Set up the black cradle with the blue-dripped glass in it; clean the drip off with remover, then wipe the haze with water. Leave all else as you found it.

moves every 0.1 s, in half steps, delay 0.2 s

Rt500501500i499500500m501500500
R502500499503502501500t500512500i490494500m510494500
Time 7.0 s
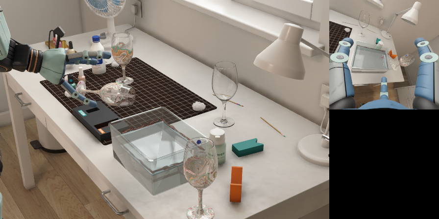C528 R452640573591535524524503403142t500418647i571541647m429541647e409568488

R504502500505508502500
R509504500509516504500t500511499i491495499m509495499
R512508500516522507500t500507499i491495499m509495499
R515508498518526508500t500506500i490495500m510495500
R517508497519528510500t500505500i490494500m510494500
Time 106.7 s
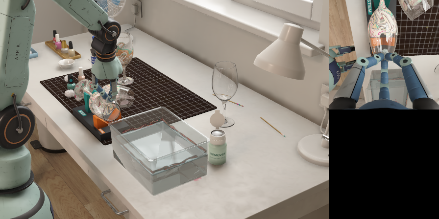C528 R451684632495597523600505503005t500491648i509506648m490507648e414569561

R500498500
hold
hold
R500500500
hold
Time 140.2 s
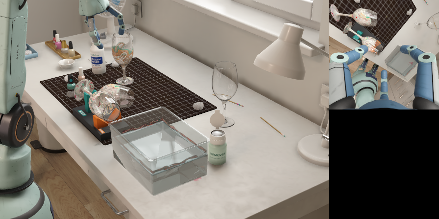C528 R452639644525596510568490427083t500450647i543525647m457525647e410568556

R588488435500510496500
R589492437500512496500
R592498440501512497500
R591506442501510497500
R594516443501510497500
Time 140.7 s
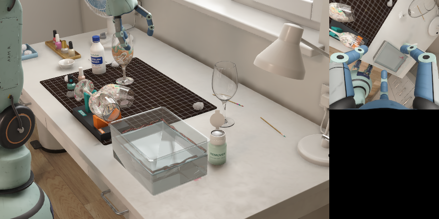C528 R477634626528596509560490421083t500450647i543525647m457525647e406567551

R593526448503512496500
R591536454503512496500
R590544457500512496500
R589552462500512496500
R585560468503512496500
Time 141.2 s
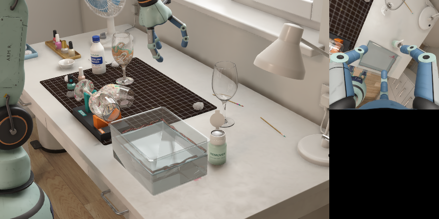C528 R502639612530595508551491415083t500450647i543525647m457525647e412568557

R582568475503512496500
R580572476503510496500
R579572477503510496500
R579572477501512497500
R566576479501510497500
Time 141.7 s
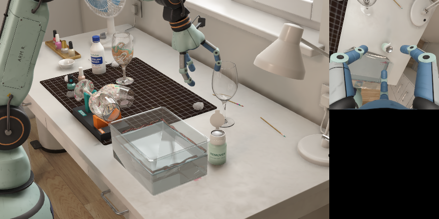C528 R525655603533594506542492409083t500450647i543525647m457525647e428574564

R548576483501506497500
R524562486
R507544492
R500526496
hold
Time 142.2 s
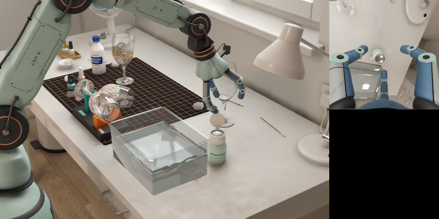C528 R541674597534594505535492407083t500450647i543525647m457525647e443582567

hold
hold
R499516494
R499532487
R499532478
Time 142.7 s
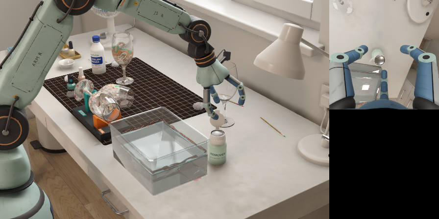C528 R541678596535594505535492407083t500450647i543525647m457525647e443583567

R499522469502500499500
R495508459
R497498454
R497502454
R498510455
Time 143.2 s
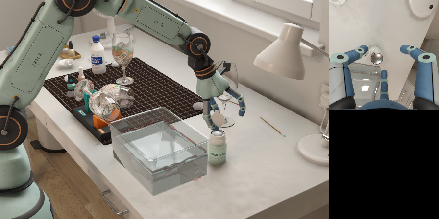C528 R540684589535593505535492407083t500450647i543525647m457525647e444583565

R498520460
R498528467
R496530477
R499528487
R500524496
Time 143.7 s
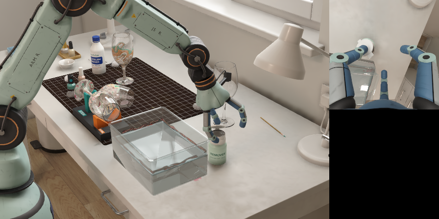C528 R540687578535593505535492407083t500450647i543525647m457525647e445582562

R500522500
R500528500
R501534497
Rt500498501
R501530497t500497502
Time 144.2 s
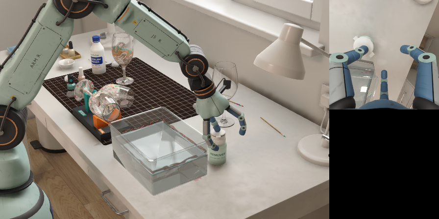C528 R540692576536593507535494406082t500452646i543525647m457525647e447583562

hold
Rt500496502
R501526497
R501514497t500495502
R501496497493500499500
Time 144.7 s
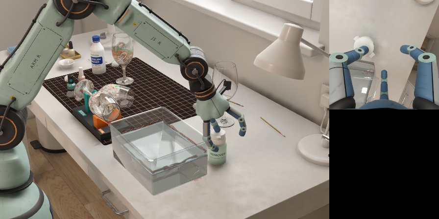C528 R540692576535593510535496406082t500452645i543525647m457525647e447584561

R497468499496500497500t500495502
R492436502499500498500t500492501i505503500m495503500
R476418497501500497500t500491499i509505500m491505500
R462418494t500493499
R456428490
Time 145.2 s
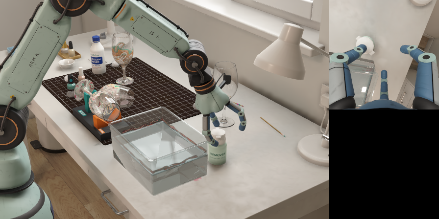C528 R539685576535593509535496406087t500446648i544525647m456525647e443581561

R456438490
R467452493
R479470496
R492486498
R497496499
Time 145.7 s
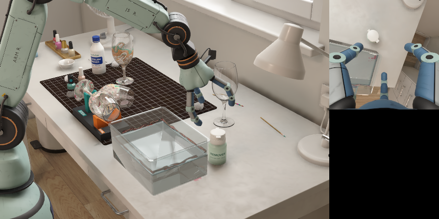C528 R528666574537593509535496406104t500439647i551530647m448530647e425572558

hold
hold
hold
hold
hold
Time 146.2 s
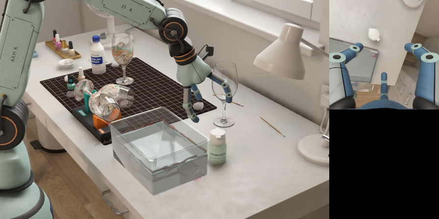C528 R527665574536593509535496406104t500439647i552530647m448530647e425572558

hold
hold
hold
hold
hold
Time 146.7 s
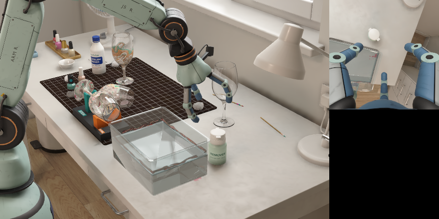C528 R527665574536593509535496406104t500439647i552530647m448530647e425572558

hold
hold
hold
hold
hold
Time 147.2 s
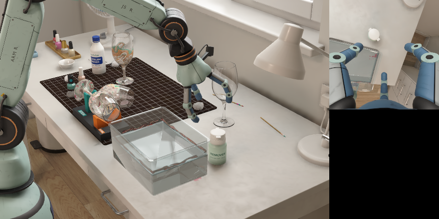C528 R527665574536593509535496406104t500439647i552530647m448530647e425572558

done
